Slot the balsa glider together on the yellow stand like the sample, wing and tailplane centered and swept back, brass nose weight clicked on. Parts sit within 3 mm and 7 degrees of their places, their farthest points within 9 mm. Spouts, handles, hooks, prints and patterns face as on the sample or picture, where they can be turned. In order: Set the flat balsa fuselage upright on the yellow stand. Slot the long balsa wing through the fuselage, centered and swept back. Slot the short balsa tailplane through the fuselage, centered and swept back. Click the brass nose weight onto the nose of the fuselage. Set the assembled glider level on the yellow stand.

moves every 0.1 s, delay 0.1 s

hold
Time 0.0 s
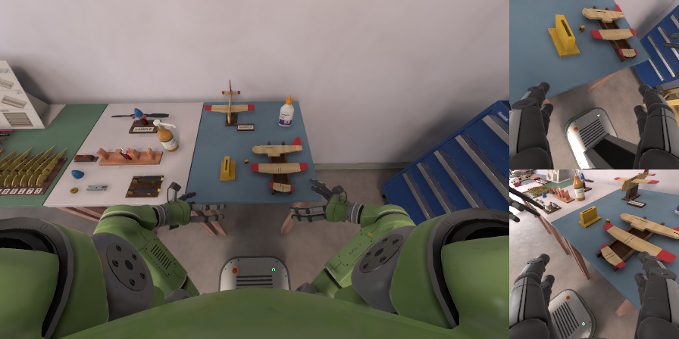C558 R544645311429551549562511578126t518426647i518574647m482574647r482426647e532634233 L457645306555570545582465456126t518574647i518426647m482426647r482574647e465641227

hold
Re501504501
Re502508502 Le499501501
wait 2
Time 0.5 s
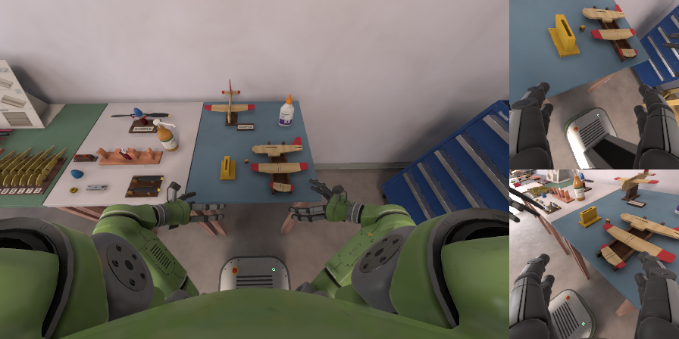C558 R544644311429551549562511578126t518426647i518574647m482574647r482426647e532635233 L457645306555570545582464456126t518574647i518426647m482426647r482574647e465640227

hold
B503502500
B513508500
B525517499
B534523499
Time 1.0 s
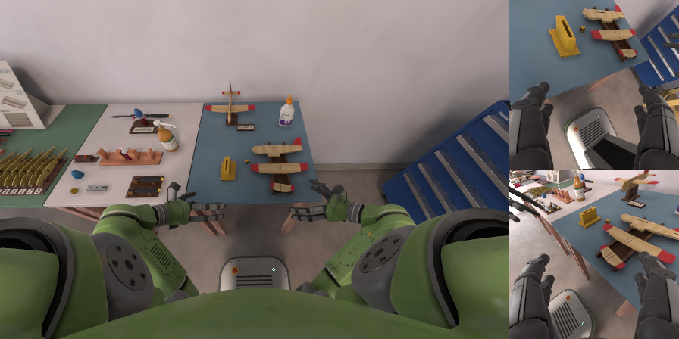C558 R543644312429551549562511578126t518426647i518574647m482574647r482426647e531636235 L456645306555570546582465456126t518574647i518426647m482426647r482574647e464640229

B534523499
B525517500
L501499498 B511507500
R505498492
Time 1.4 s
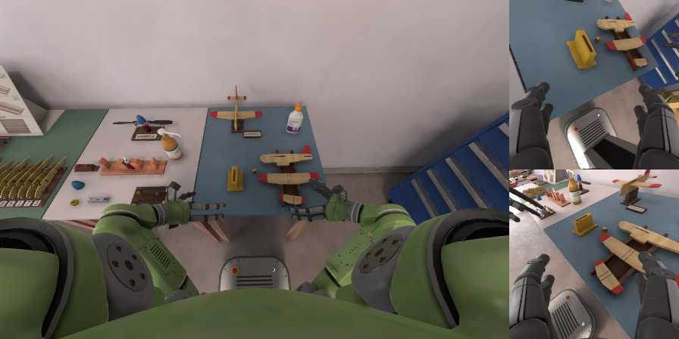C558 R544644310430552548562511578126t518426647i518574647m482574647r482426647e534635231 L457646305555570545582464456126t518574647i518426647m482426647r482574647e467640225

hold
hold
hold
hold
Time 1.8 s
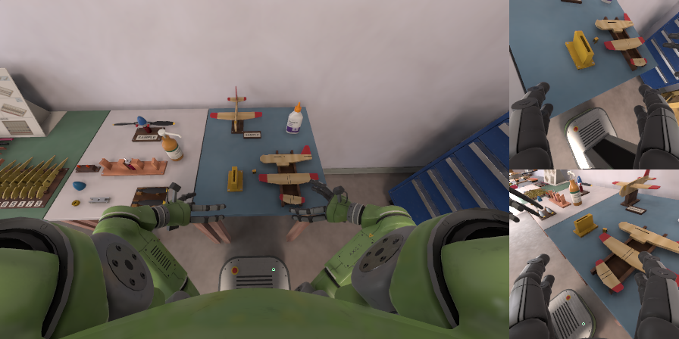C558 R543644312429551549562511578126t518426647i518574647m482574647r482426647e530636235 L456644306554570546583465456126t518574647i518426647m482426647r482574647e464640229

hold
hold
hold
hold
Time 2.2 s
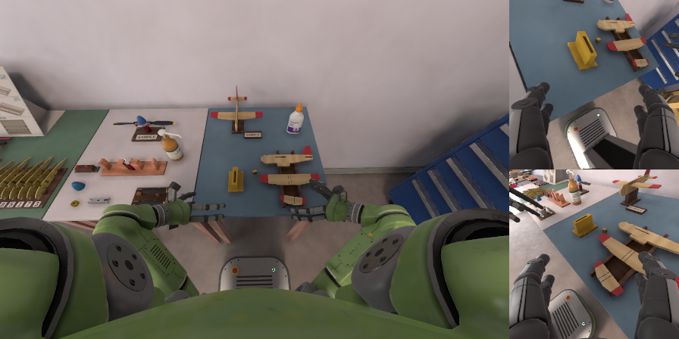C558 R544644311429551549562511578126t518426647i518574647m482574647r482426647e533636232 L457645305555570545582464456126t518574647i518426647m482426647r482574647e466640226

Lt500499500i500501500m500501500r500499500
L501500501t500494500i500506500m500506500r500494500
L502501504500501500500t500488500i500512500m500512500r500488500
L505502507501503500500t500489500i500512500m500512500r500488500
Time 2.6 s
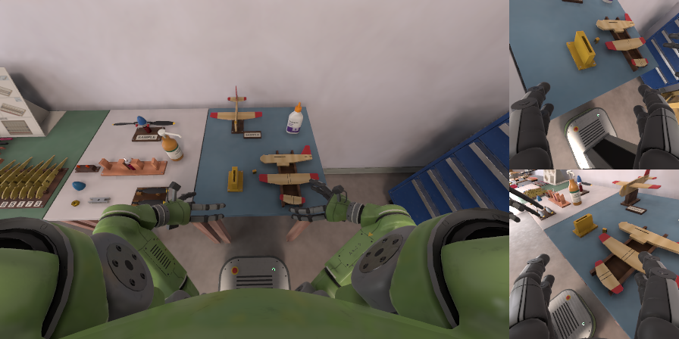C558 R544644311429551549562511578126t518426647i518574647m482574647r482426647e532636234 L457645306555570545582465456126t518572647i518428647m482428647r482572647e465640228

L508502510502505501500t500491500i500511500m500511500r500489500e492500500
L512502513503507501500t500494500i500511500m500511500r500489500e490500501
Re500500500 L514502515504508501500t500495500i500511500m500511500r500489500e488499503
L514502516504508501500t500495500i500511500m500511500r500489500
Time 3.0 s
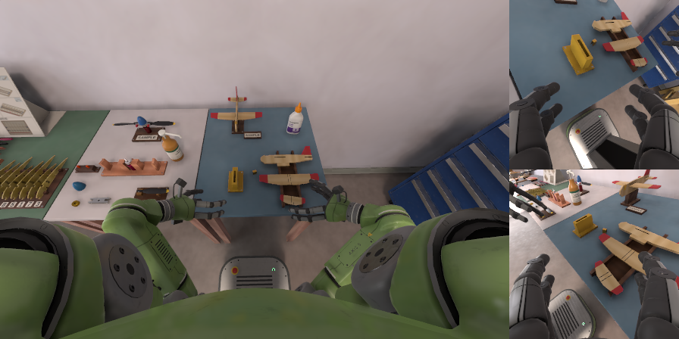C558 R544645311429551549562511578126t518426647i518574647m482574647r482426647e532636233 L461647311558570543579467448097t518558647i518445647m482445647r482555647e460642228

L513502516504507501500t500493500i500511500m500511500r500489500
L513502516503507501500t500492500i500511500m500511500r500489500
L514501516503508501500t500491500i500512500m500512500r500488500
L514501516504508501500t500491500i500512500m500512500r500488500
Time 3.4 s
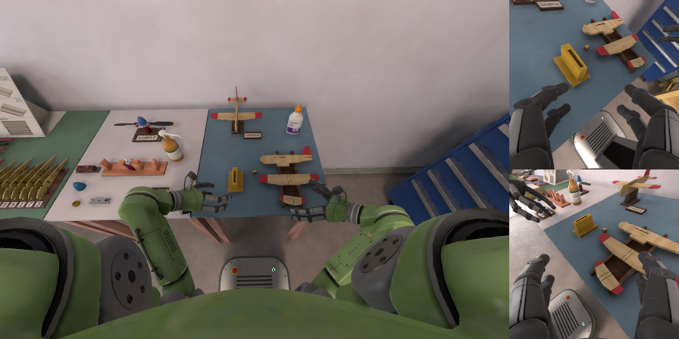C558 R544645311429551549562511578126t518426647i518574647m482574647r482426647e532636233 L466648317561569540574470439079t518551647i518456647m482456647r482544647e456643231

L514502516504508500500t500491500i500512500m500512500r500488500
L514502516504508500500t500492500i500512500m500512500r500488500
L514501516504507501500t500490500i500513500m500513500r500487500
L514501516503507501500t500488500i500506500m500506500r500494500
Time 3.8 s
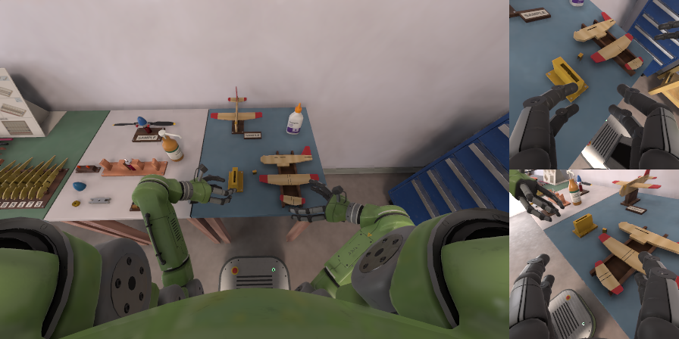C558 R544645311429551549562511578126t518426647i518574647m482574647r482426647e532636233 L473649325565567535565475428051t518539647i518472647m482472647r482528647e452644239

L514502516503508501500t500488500i500506500m500506500r500494500
L514501516504508501500t500487500
L514501515504507501500t500496499i500508498m500508498r500492498
L513502515503507501500t500488496i500520493m500520493r500480493
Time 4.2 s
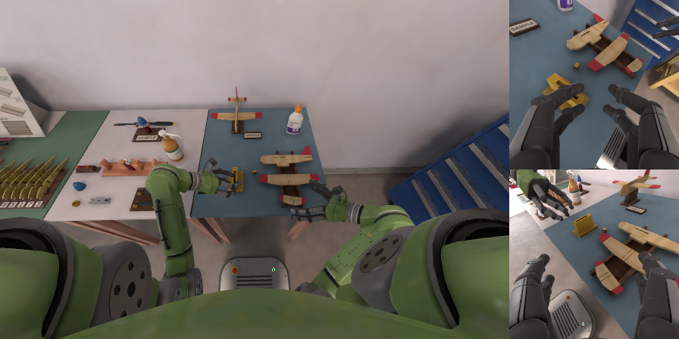C558 R544645311429551549562511578126t518426647i518574647m482574647r482426647e532636233 L479649331567567532558479421031t518526647i518478647m482478647r482522647e450645245

L514502515503508501500t500497499i500503499m500503499r500497499
L514502516504508501500t500491498i500508497m500508497r500492497
L514503516504508501500t500502502i500489503m500489503r500511503
L513503516504507501500
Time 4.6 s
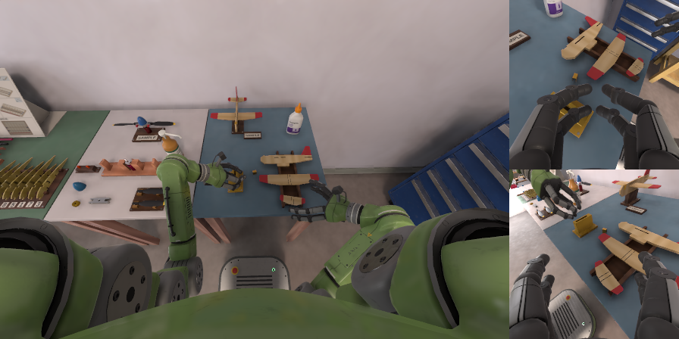C558 R544645311429551549562511578126t518426647i518574647m482574647r482426647e532636233 L485650337569567527549484414013t518518645i518488644m482488644r482512644e449644253

L513503515503507501500i500491503m500491503r500509503
L514503515503508501500
L514504515504508501500
L513504515504507500500
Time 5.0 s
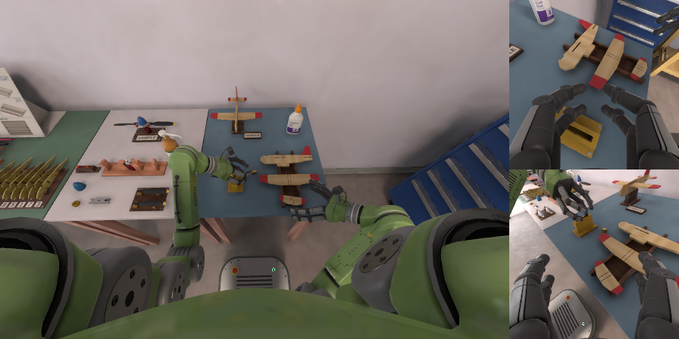C558 R544645311429551549562511578126t518426647i518574647m482574647r482426647e532636233 L491652344571567522539488409023t518519647i518480646m482480646r482520646e449643261

L513505515504507500500
L513506515503508501500
L513508514503508501500
L512509513504507501500
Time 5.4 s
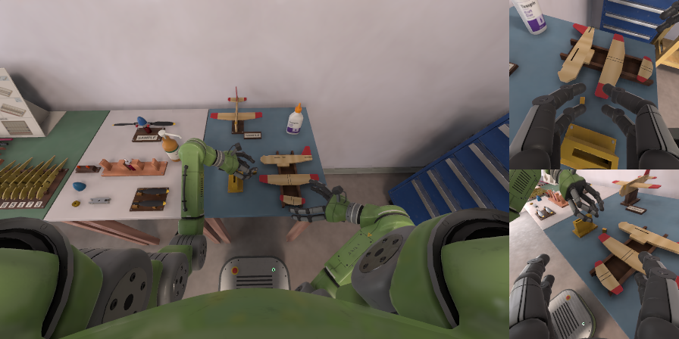C558 R544645311429551549562511578126t518426647i518574647m482574647r482426647e532636233 L496655351573566517528493404023t518520647i518480647m482480647r482520647e450642269

L511511511504507501500
L508512509503507501500
L506512506503506501500
L503509503
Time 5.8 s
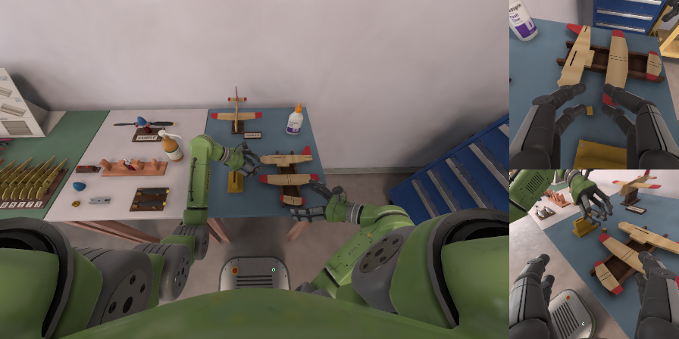C558 R544645311429551549562511578126t518426647i518574647m482574647r482426647e532636233 L501659356574567512517498402023t518520647i518480647m482480647r482520647e451640275

L501505501501501500500
L500501499501501500500
hold
hold
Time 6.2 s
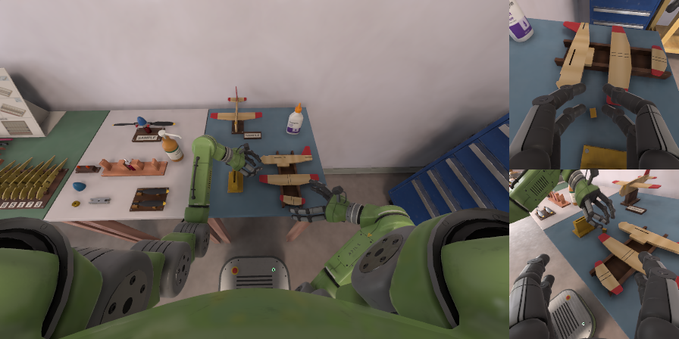C558 R544645311429551549562511578126t518426647i518574647m482574647r482426647e532636233 L502662357574567510514500401023t518520647i518480647m482480647r482520647e451640276

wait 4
L499499499
hold
hold
L500499499
hold
hold
L500502499
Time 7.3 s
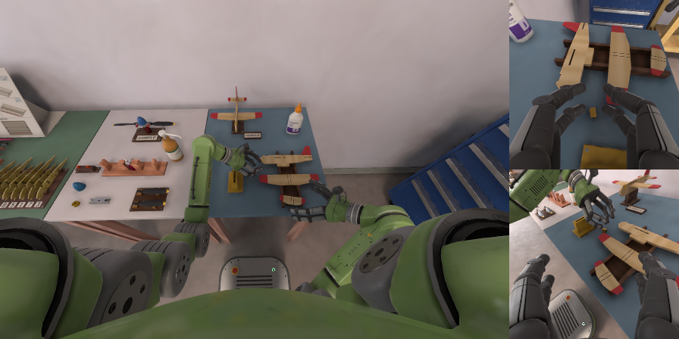C558 R544645311429551549562511578126t518426647i518574647m482574647r482426647e532636233 L502662357574567510514500401023t518520647i518480647m482480647r482520647e451640276

L500506500
L499512500
L499515500500499500500
L499515499
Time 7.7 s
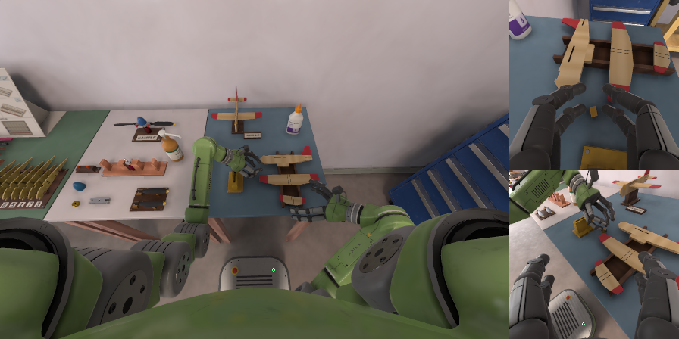C558 R544645311429551549562511578126t518426647i518574647m482574647r482426647e532636233 L502666357574567510514500401023t518520647i518480647m482480647r482520647e451640275

L500512499
L500508499500500501500
L500504499
hold
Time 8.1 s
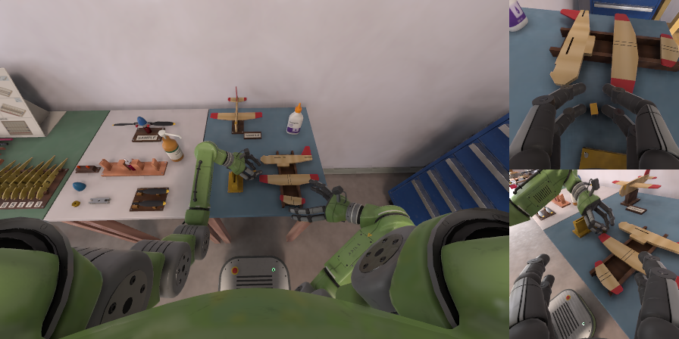C558 R544645311429551549562511578126t518426647i518574647m482574647r482426647e532636233 L502670357573567511514500401023t518520647i518480647m482480647r482520647e451640274

L500500499
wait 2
Lt500495500i500505500m500505500r500495500
hold
Lt500495500i500505500m500505500r500495500
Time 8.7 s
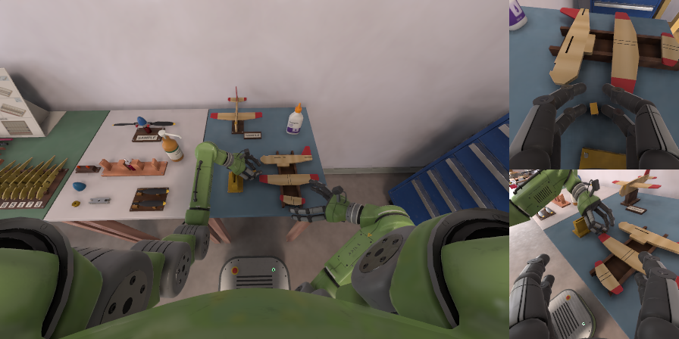C558 R544645311429551549562511578126t518426647i518574647m482574647r482426647e532636233 L502671357573567511515500401019t518517647i518482647m482482647r482518647e451640274

Lt500495500i500505500m500505500r500495500
Lt500495500i500505500m500505500r500495500
Lt500495500i500505500m500505500r500495500
Lt500495500i500505500m500505500r500494500
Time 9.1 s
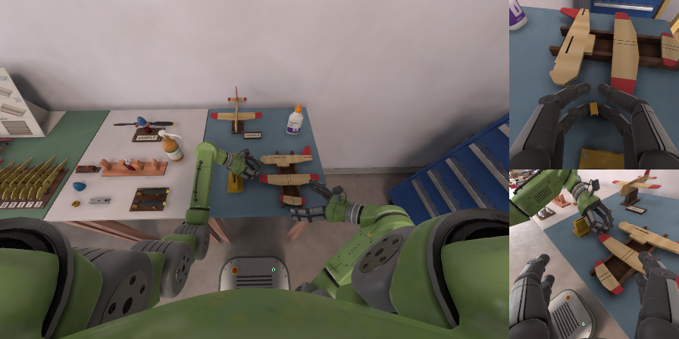C558 R544645311429551549562511578126t518426647i518574647m482574647r482426647e532636233 L502671357573567511515500401007t518511647i518488647m482487647r482513647e451640274

Lt500495500i500505500m500501500r500500499
Lt500495500i500505500m500500499r500500499
Lt500498499i500504499m500507498r500493498
Lt500490495i500516492m500520492r500480492
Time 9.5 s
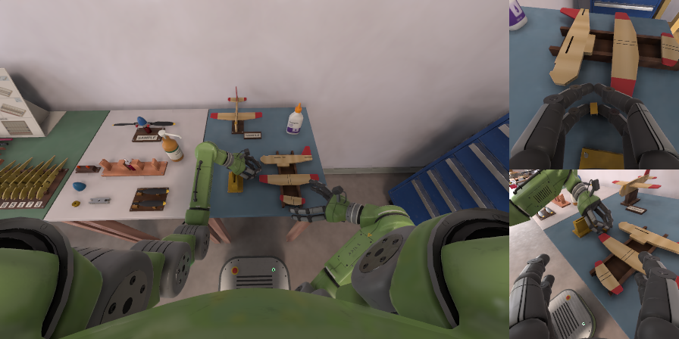C558 R544645311429551549562511578126t518426647i518574647m482574647r482426647e532636233 L502671357573567511515500401000t518506647i518492647m482487647r482513647e451640274

Lt500487493i500520489m500524489r500476489
Lt500495497i500509495m500513494r500487495
Lt500500499i500502498m500507497r500493497
hold
Li500502499
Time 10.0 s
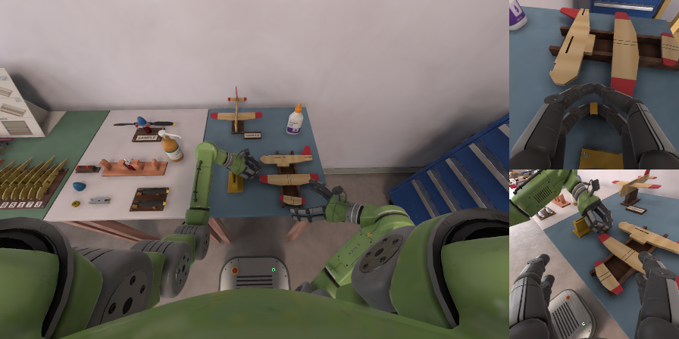C558 R544645311429551549562511578126t518426647i518574647m482574647r482426647e532636233 L502671357573567511515500401000t518506646i518493646m482488647r482511647e451640274

Li500502499
hold
hold
hold
hold
Li500503499
hold
hold
Lt500498499
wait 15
R499500501500499499500t500501500i500499500m500499500r500501500 L500498499
R498500504499498498500t500507500i500494500m500494500r500506500 L500496499
R495500512498496495500t500512500i500488500m500488500r500512500 L499490499
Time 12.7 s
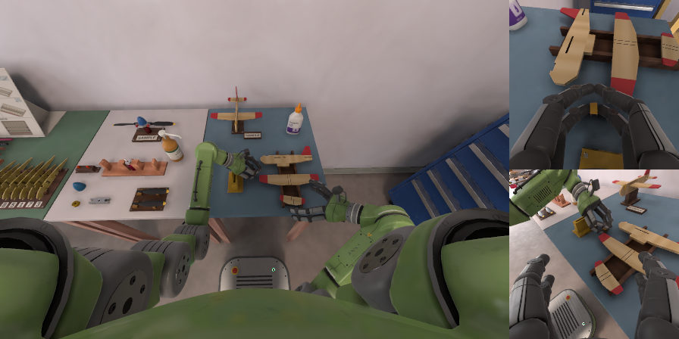C558 R543645311429552549562511578126t518426647i518573647m482573647r482427647e532636233 L502671357573567511515500401000t518506646i518493646m482488647r482511647e451640274

R492501519497494491500t500511500i500489500m500489500r500511500 L497483498500498500500
R488501526497492488500t500509499i500489499m500489499r500511499 L492474495500494500500
R487500530497490486500t500506500i500489500m500489500r500511500 L485466491500490499500
R486498532496490485500t500505500i500489500m500489500r500511500 L477462488500487499500
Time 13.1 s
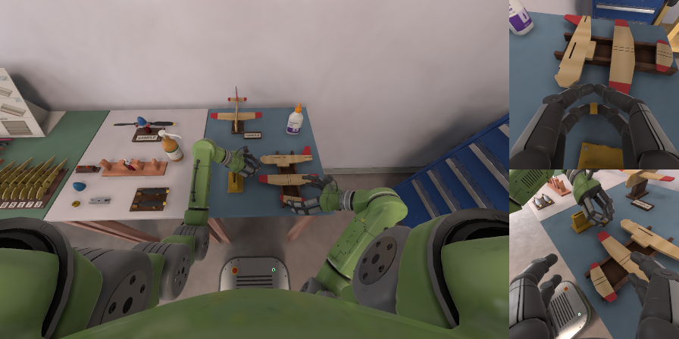C558 R540646319432561540556508583105t518440647i518560647m482560647r482440647e541638237 L500664356573567514518500402000t518506646i518493646m482488647r482511647e451641273

R485498532496490485500t500505500i500489500m500489500r500511500 L471462485500485500500
R484499533496490485500t500507500i500496500m500496500r500504500 L466464482500483500500
R484499533496490485500t500508500i500496500m500496500r500504500 L463467481500483500500
R484499533496490485500t500503500i500499500m500499500r500501500e504482544 L460472479499483500500e497502489
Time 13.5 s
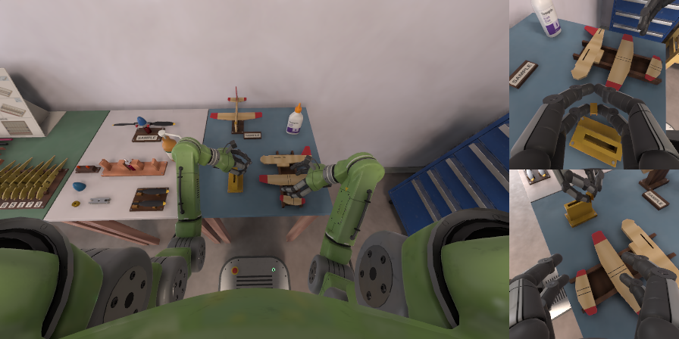C558 R534647332442577526543502590085t518447647i518548647m482548647r482452647e550637253 L489648351568567529539501408000t518506646i518493646m482488647r482511647e449642264

R485499533496489485500t500504500i500486499m500486499r500514499 L458475479499483500500
R485500532496489485500t500499500i500498500m500498500r500502500 L456479478500482500500
R485500532497490485500t500501500i500499500m500499500r500501500 L455483477500483500500
R485502532497490485500t500503500i500505500m500505500r500495500 L454486477500483500500
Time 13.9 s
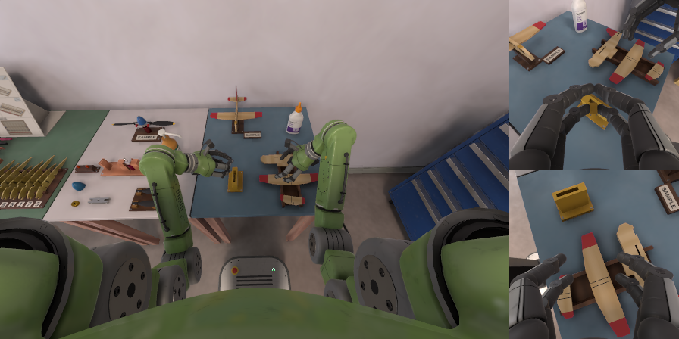C558 R528647346456589512529501596073t518452647i518540646m482540646r482460646e550628271 L471637343559567545561500421000t518506646i518493646m482488647r482511647e447643256

R485503532497490485500 L454488477500483500500
R485505532496490485500 L453491477499482500500
R485507531496489485500 L453493477499482500500
R486510529497489486500 L453494477500483500500
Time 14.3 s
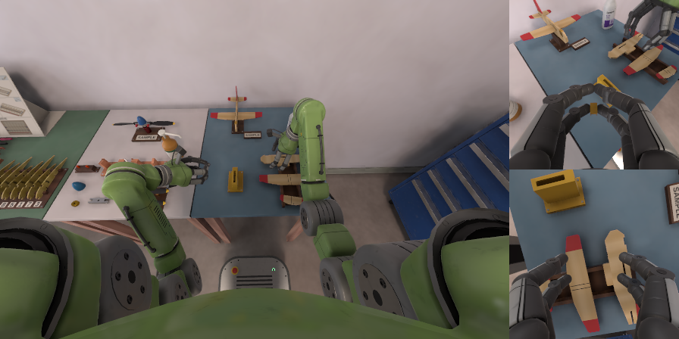C558 R522649360475597501515503599075t518454647i518545646m482545646r482455646e545620289 L451632334546567559579500438000t518506646i518493646m482488647r482511647e448643248

R488514526497490486500 L453495477500483501500e509494488
R491515518497492488500 L458498479499484501500
R494513511498494491500 L466499482499487500500
R498509505500496495500 L477500488500491500500
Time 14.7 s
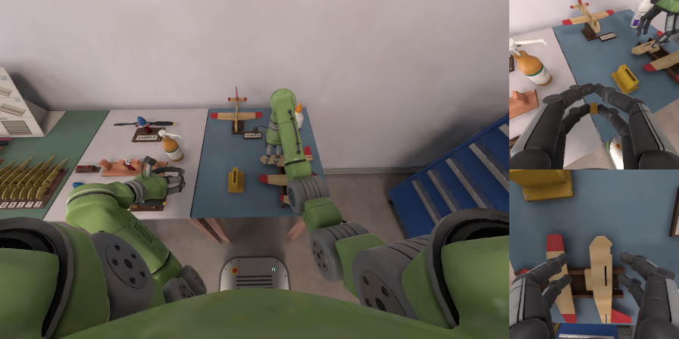C558 R518655370495600492501508600075t518455647i518545646m482545646r482455646e537615303 L432630325530567568591500459000t518506646i518493646m482488647r482511647e452641242

R501503502501498498500 L487499493500495501500
R501501499
hold
L501500499500500500500
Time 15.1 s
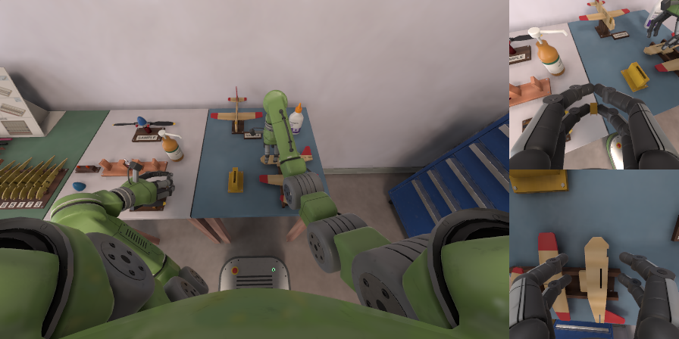C558 R517658372500600492498508600075t518455647i518545646m482545646r482455646e535616305 L425630322524567570594500467000t518506646i518493646m482488647r482511647e453641242

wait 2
R501499499
hold
R502498498
hold
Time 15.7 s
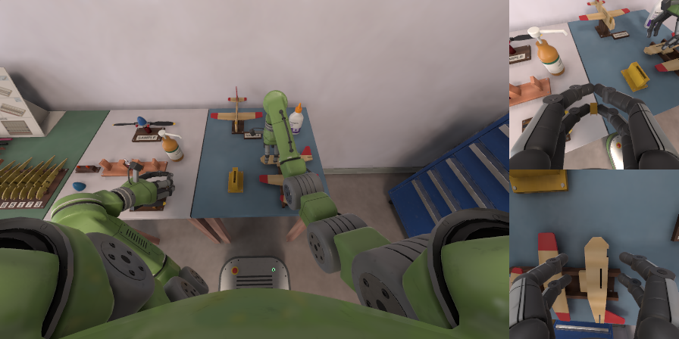C558 R517658372500600492498508600075t518455647i518545646m482545646r482455646e535616304 L425630322524567570594500467000t518506646i518493646m482488647r482511647e453641242

hold
hold
R500503499t500505500i500495500m500495500r500505500
R500508499
R500516500500500499500t500505500i500495500m500495500r500505500
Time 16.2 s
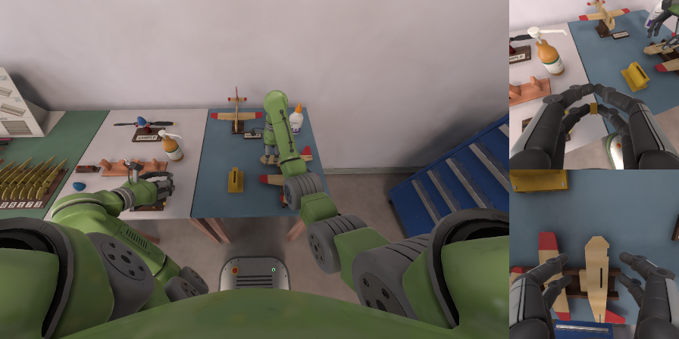C558 R517658372500600492498508600073t518455647i518545646m482545646r482455646e535616304 L425630322524567570594500467000t518506646i518493646m482488647r482511647e453641242

R500521500t500504500i500494500m500494500r500506500
R500521499t500510498i500485498m500485498r500515498
R500517499t500501500i500499500m500499500r500501500
R501511499t500498500i500503500m500503500r500497500
